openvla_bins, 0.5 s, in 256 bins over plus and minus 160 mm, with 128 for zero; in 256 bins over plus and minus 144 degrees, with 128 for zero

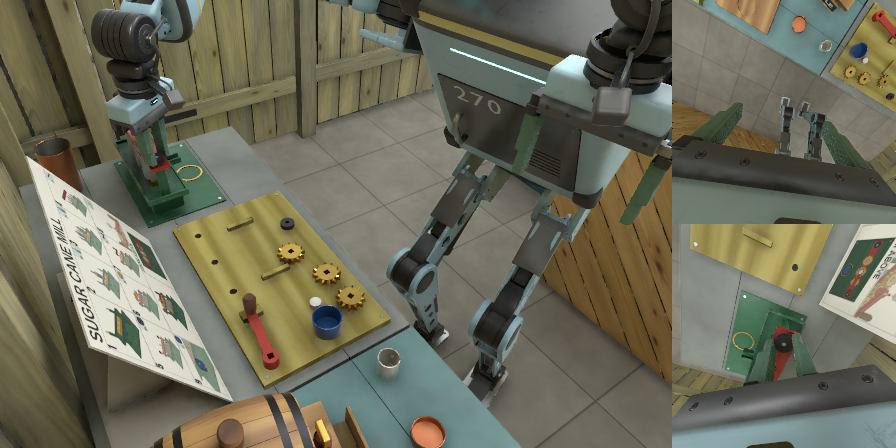R -315 -123 888, -2 74 68, -38 62 -69, 24. L 253 -42 539, -2 74 67, -73 -47 49, 110. Base. Camera 641, 2 -74 -67

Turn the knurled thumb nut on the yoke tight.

128 129 129 127 148 146 0 128 128 128 128 128 128 255 128 128 128
